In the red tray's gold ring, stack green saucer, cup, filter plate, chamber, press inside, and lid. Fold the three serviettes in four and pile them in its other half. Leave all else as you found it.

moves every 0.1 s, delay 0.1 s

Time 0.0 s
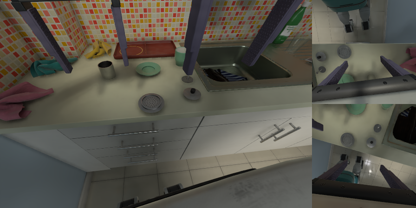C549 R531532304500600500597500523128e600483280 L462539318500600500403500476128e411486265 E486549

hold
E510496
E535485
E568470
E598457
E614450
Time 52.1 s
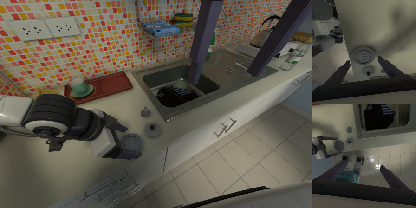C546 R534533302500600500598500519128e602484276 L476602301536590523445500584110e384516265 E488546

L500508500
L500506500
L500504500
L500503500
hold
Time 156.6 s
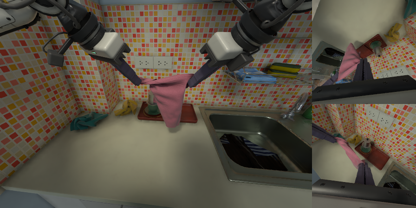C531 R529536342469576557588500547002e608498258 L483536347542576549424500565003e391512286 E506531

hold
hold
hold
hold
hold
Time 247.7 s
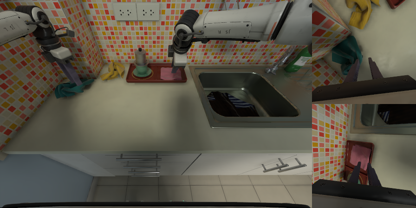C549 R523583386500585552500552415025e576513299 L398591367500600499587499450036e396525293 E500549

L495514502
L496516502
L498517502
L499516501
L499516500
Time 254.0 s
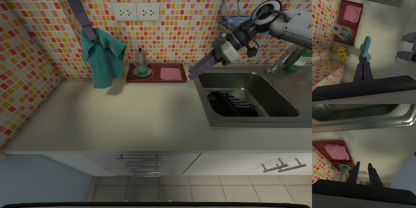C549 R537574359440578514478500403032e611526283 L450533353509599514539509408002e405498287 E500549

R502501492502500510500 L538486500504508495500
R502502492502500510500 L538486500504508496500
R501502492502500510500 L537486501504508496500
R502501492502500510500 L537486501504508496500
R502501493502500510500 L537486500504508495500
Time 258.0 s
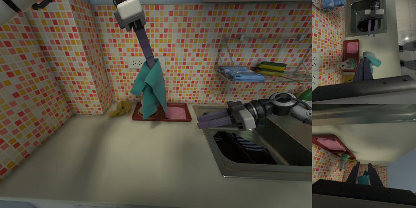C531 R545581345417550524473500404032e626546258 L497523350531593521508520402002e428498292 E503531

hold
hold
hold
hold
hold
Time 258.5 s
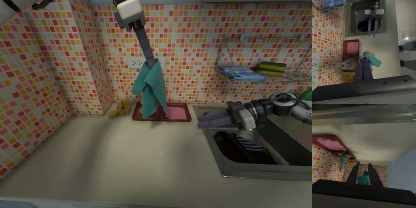C531 R545581345417550524473500404032e626546258 L497523350531593521508520402002e428498292 E503531

hold
R499499500500500502500
R497499499501500504500
R494498497502500506500
R492497495503500509500e503505494
R490495495503500512500
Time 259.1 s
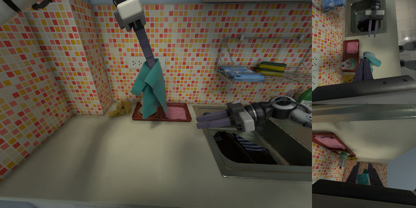C531 R543580344413543525473500404032e627547257 L497523350531593521508520402002e428498292 E503531

R488495494503500513500
R488494494504500514500
R489494494504500514500
R489494494504500514500
R489494494504500514500
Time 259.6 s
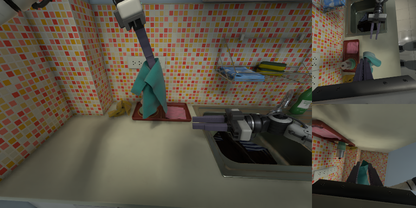C531 R536577341405518527473500404032e628554254 L497523350531593521508520402002e428498292 E503531

R490495494503500512500
R492496495503500510500
R494497497502500507500
R496498498501500505500
hold
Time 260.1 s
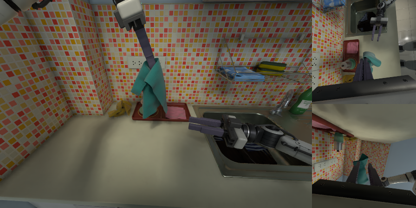C531 R532575338404499527473500404032e627561252 L497523350531593521508520402002e428498292 E503531

hold
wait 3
R500500500
Re499507497
Re497513497
Re496515497
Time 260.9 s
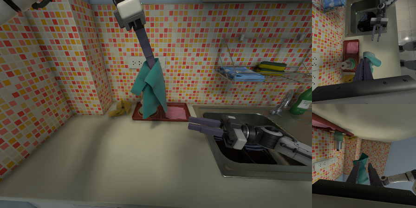C531 R532575338404498527473500404032e626563252 L497523350531593521508520402002e428498292 E503531

Re496515497
Re496514497
R499500500500501500500e497512496
R498499499500503501500 L500499500
R496499499500505501500
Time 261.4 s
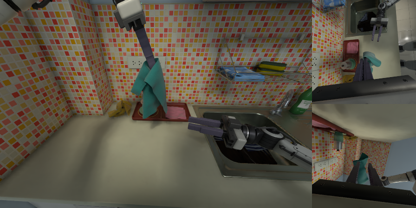C531 R531574338404497529471500404032e624571250 L497523350531593521508520402002e428498292 E503531

R494499499501509500500
R492499498501513500500
R491498498501515501500
R491498498501516501500
R490499497501517501500
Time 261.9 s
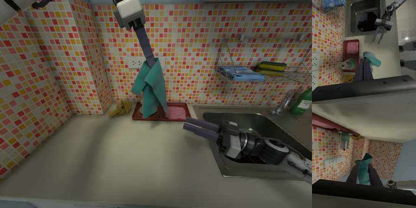C531 R527574337413496549451501413032e627572242 L497523350531593521508520402002e429498292 E503531

R490498497501517501500
R491498497500517501500
R491499497500517501500
R492499497501517501500
R492498498501517501500
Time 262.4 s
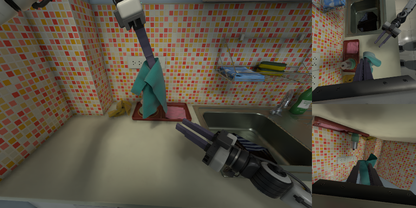C531 R522573335433494574426500433032e624581236 L497523350531593521508520402002e429498292 E503531

R492498498501517501500e471536499
R492498499501517501500e464539500
R492498501501517500500
R491498503501517500500
R491498505501517501500
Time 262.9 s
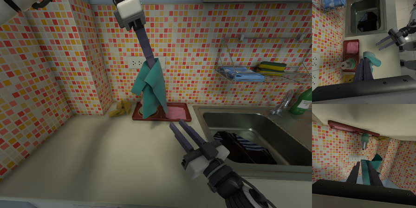C531 R517572335460491591408501460032e607601236 L497523350531593521508520402002e428498292 E503531

R491498505501517501500
R491498505501517500500
R491498505501517500500
R491498505501517500500
R491498504501517500500
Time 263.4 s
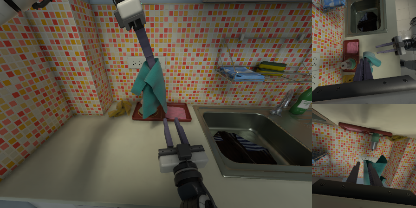C531 R512570338492489599400501493032e576616238 L497523350531593521508520402002e428498292 E503531

R491497503501516500500e452502507
R491497503501515500500e462497515
R493497503501514500500e472493521
R494498502501511500500e479492519
R496499501500507501500e484495511
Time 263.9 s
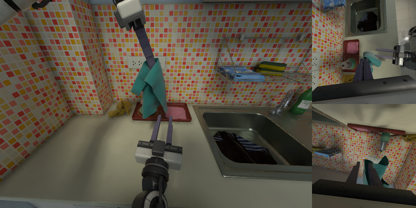C531 R508569340522487597402501522032e553616244 L497523350531593521508520402002e428498292 E503531

R498500500500504501500
R499500500500502500500
hold
hold
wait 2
R501499502
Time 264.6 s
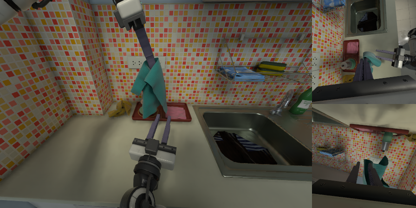C531 R507569340527487595404500528032e548614248 L497523350531593521508520402002e428498292 E503531

R501499505
R502499509
R503498513
R504498514
R504498514
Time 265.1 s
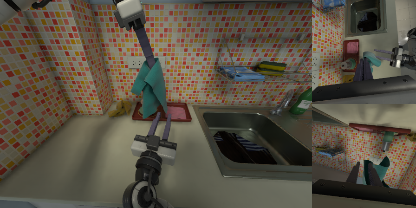C531 R508568344527487595404500528032e548614250 L497523350531593521508520402002e428498292 E503531

R504498514
R504498513
R503498510
R501499507
hold
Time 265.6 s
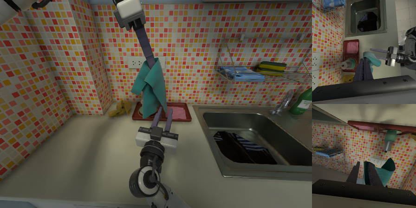C531 R510567351527487595404500528032e548612253 L497523350531593521508520402002e428498292 E503531

hold
hold
R501500500500500500494
hold
R500500500
hold
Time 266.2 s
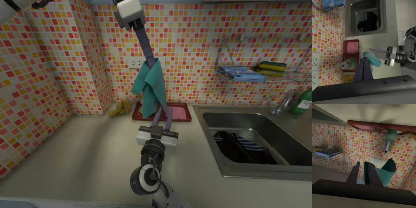C531 R510567352527487595404500527031e549612254 L497523350531593521508520402002e428498292 E503531

R500500500500500500494
R500500500
R500500500500500500494
hold
R500500500500500500495
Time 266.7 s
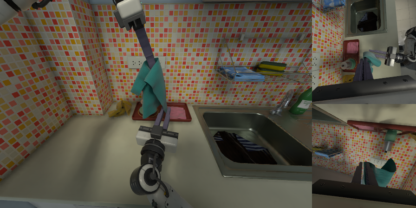C531 R510567351527487595404500527014e548612254 L497523350531593521508520402002e428498292 E503531

hold
R500500500500500500497
hold
R500500500500500500497
hold
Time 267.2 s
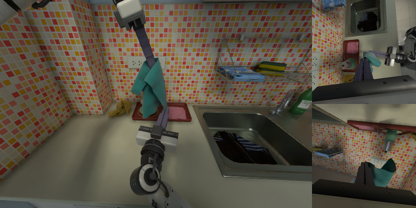C531 R510567352527487595404500527002e548612254 L497523350531593521508520402002e428498292 E503531

hold
R500500500500500500504
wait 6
R501500499500498500500
R502500499500495500500
R504500499500492500500 L501501500
R505500498500489500500 L502501500
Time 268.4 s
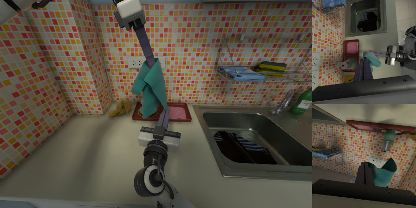C531 R511567351522487597403500522002e551612253 L497523350531593521508520402002e428498292 E503531

R506499496500486500500 L502501500
R507499495500483500500 L502501500
R507499495500483500500 L502502500
R506499495500483500500 L502502500
R506499495500483500500 L502501500
